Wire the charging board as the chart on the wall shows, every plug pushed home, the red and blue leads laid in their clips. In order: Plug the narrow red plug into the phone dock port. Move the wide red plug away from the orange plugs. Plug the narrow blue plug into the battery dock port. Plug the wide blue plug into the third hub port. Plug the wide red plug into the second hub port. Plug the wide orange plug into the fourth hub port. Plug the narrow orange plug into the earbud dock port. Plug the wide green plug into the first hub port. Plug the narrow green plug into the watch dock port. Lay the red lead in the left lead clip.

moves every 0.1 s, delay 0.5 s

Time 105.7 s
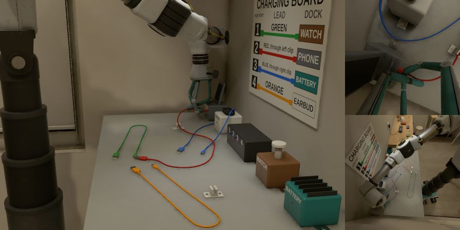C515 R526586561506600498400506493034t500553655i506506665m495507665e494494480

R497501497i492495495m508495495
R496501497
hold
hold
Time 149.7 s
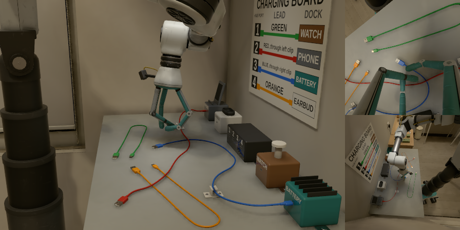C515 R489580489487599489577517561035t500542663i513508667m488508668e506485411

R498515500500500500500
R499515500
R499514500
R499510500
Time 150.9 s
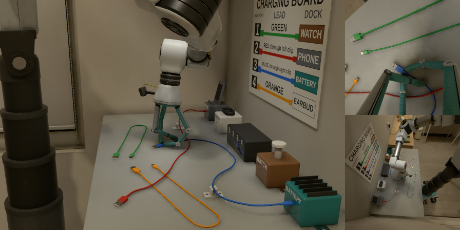C515 R489593488487599489577517562043t500553654i513508667m488508668e504490413

Ri484491488m509495504
Ri484492489m517491488
Ri484495492m517494488
Ri484497491m517497487
Ri484499492m515500492
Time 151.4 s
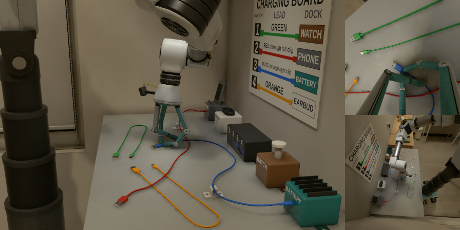C515 R489592489487599490577517562033t500553654i507504671m493503671e504490413

Rm514501493
hold
Ri484498491
hold
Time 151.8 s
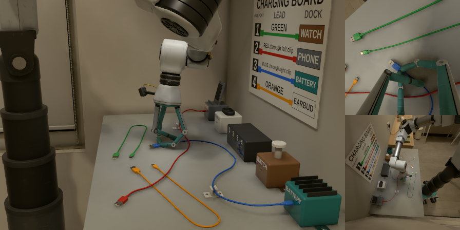C515 R489593488487599489577517562031t500553654i506498667m495496668e504490413

hold
R499493500
R498486500
R497473500500504500500
R494464498500510500500
R489462495500521500500
R482466491500532500500
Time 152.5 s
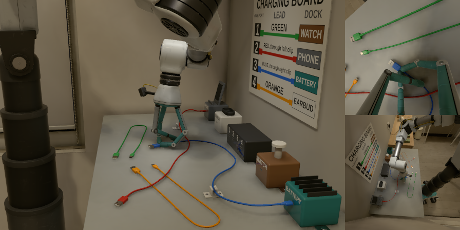C515 R489593488487599489577517562031t500553654i506498667m495497668e504490413

R479471490500539500500
R478476489500542501500
R478478489500542501500
R478479489500542501500
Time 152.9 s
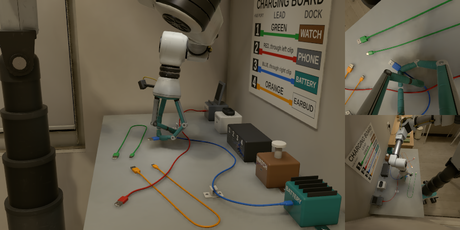C515 R488585488486599490579517558031t500553654i506498668m495497668e504487411

R477479489500542500500
R477480490500543500500
R477480490500543500500
R478480490499543500500
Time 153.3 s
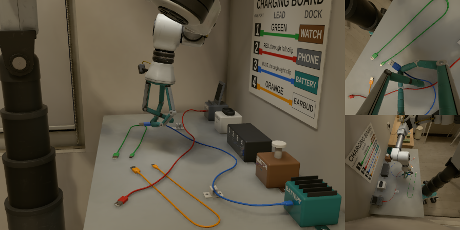C515 R482575485484599497596516522031t500553654i506498668m495497668e502484402

R480481490499542500500
R483484490500542501500
R489489491500542501500e487490478
R494494492500543500500
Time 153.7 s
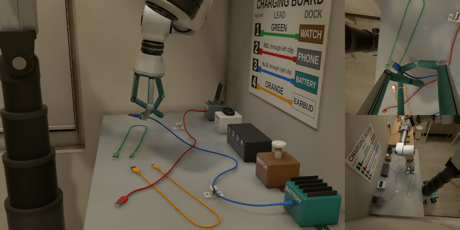C515 R475568482484599505595517473031t500553654i506498668m495497668e497483392

R500500493500543500500
R505504493500543500500
R508507493500542500500
R510509494500542500500
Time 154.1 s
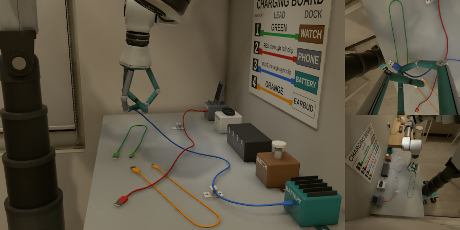C515 R469562479489599512570516431031t500553654i506498668m495497668e493481384

R510510495500542500500
R510510495500542500500
R511509494500542499500
R511510494500543500500
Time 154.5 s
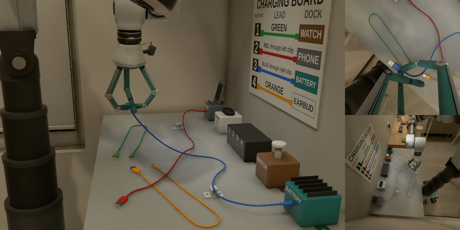C515 R468561476495599516527517405031t500553654i506498668m495497668e489479379

R511510494500543500500e496505499
R512510494500543500500
R520511494499542500500
R530514495499541500500
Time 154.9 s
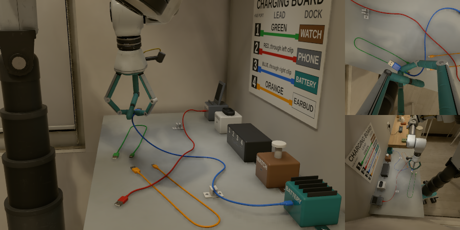C515 R473565474503599516479517404031t500553654i506498668m495497668e486481376

R544516496499535501500
R555517497499528501500
R562517499499520501500
R562517500500514501500
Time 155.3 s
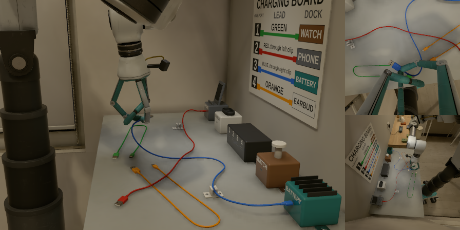C515 R478569472511599513434517426031t500553654i506498668m495497668e485484376

R558518501500510501500
R554518502500507500500
R547518503500504500500
R540516504
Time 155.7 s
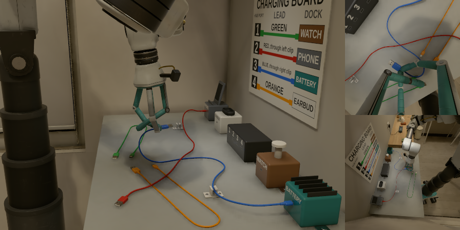C515 R491574469514599506409515460031t500553654i506498668m495497668e485487378

R533511505
R527506505e507500509
R519502503
R511500502
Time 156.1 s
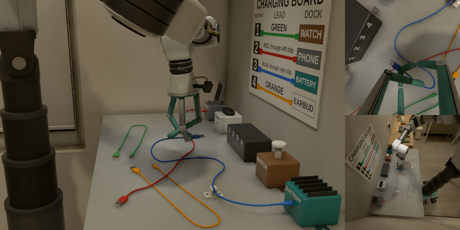C515 R512581469512599503404513474031t500553654i506498668m495497668e487489382

hold
R501498501
hold
hold
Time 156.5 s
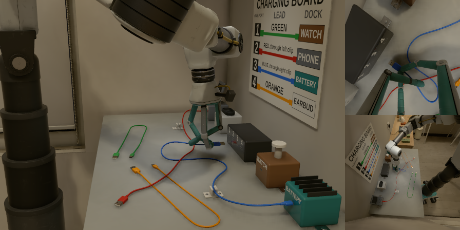C515 R525586471512599503404513476031t500553654i506498668m495497668e490491387

hold
R500499501
R502500502499501501500
R505500503498501502500
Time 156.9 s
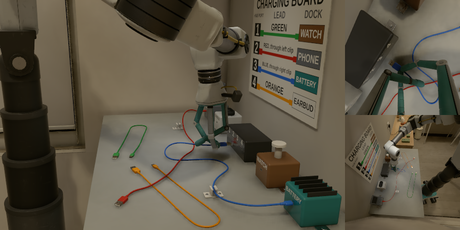C515 R528586471513599503404513476031t500553654i506498668m495497668e491490388

R507499504498501502500
R507499503
R505498502
R503499501
hold
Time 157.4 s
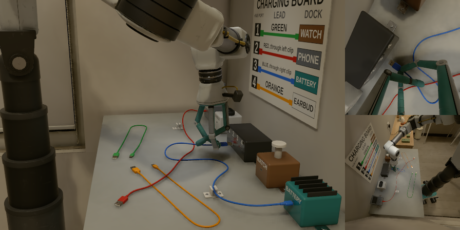C515 R529586471512599503404512476031t500553654i506498668m495497668e491491388

hold
hold
hold
R500498500501500501500
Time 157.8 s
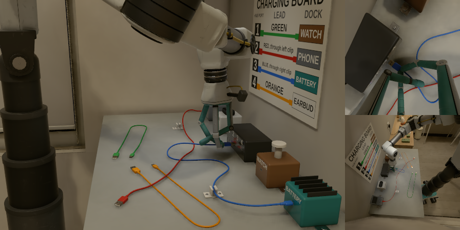C515 R531586472510599501403510476031t500553654i506498668m495497668e492491391

R501498500
R502498500
R503499501
R505499502
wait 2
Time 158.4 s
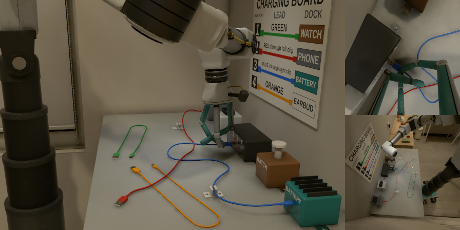C515 R532586472510599502403510476031t500553654i506498668m495497668e492491391

hold
R504498501
R508497501i490498495m509500496
R512496502m509499496
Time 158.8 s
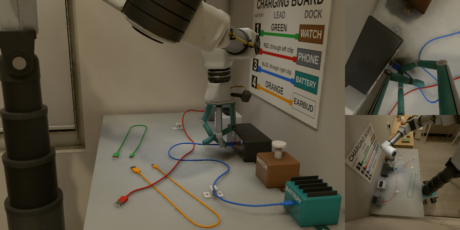C515 R533586472509600502403510477031t500553654i506499668m495498668e493491391

R514496502i491496494
R514496502
R514496502
hold
hold
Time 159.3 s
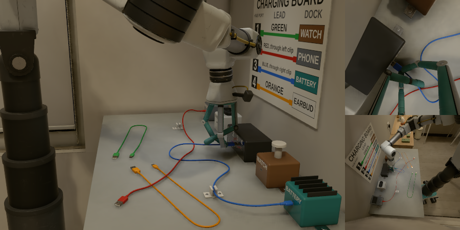C515 R535586473510600502403510476030t500553654i506501668m494500668e493491392

R503498500
R498499500
R497499500
hold
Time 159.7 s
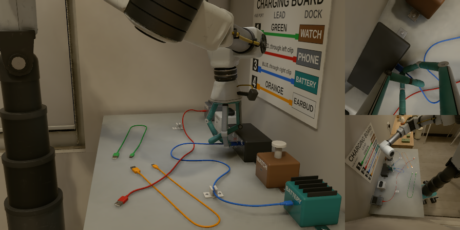C515 R537586473509600502403510476033t500553654i506505669m494504669e494491393

hold
hold
Ri503502502m497502502
hold
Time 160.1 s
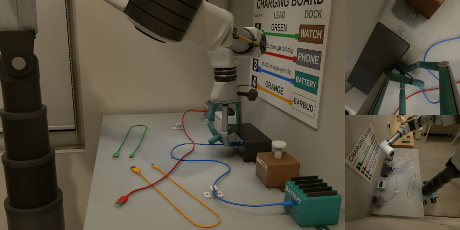C515 R537586473510599502403510476031t500553654i506503669m494502669e494491393

Ri503502502
Ri504501502m496502502
Ri504501502
Ri504501502m496502502
Ri503502502m496502502
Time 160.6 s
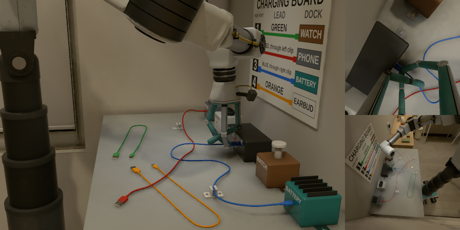C515 R537586473510600502403510476031t500553654i506502669m494501669e494491393

Ri503503502m497503502
Ri503503502m497503502
Ri503503502m497504502
Ri503503502m497503502
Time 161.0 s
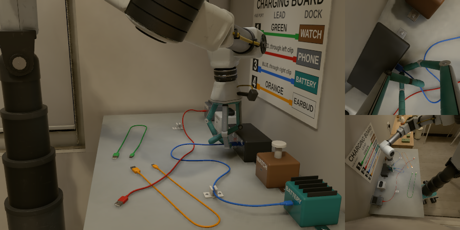C515 R537586473510600502403510476038t500553654i511505671m489504672e494491393

Ri503503502m497503502
Ri504502502m496502502
Ri520512506m480512506
Ri520512506m480512506e495509500
